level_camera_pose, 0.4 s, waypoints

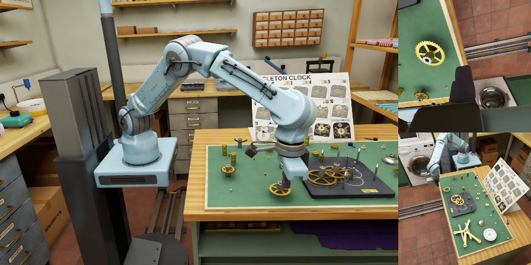R 205 382 569, 0 100 0, -4 0 -100, 0. Base. Camera 482, -2 38 93, 100 5 0
R551595392500600500496500400000 B500500500

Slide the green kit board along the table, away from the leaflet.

B500532500
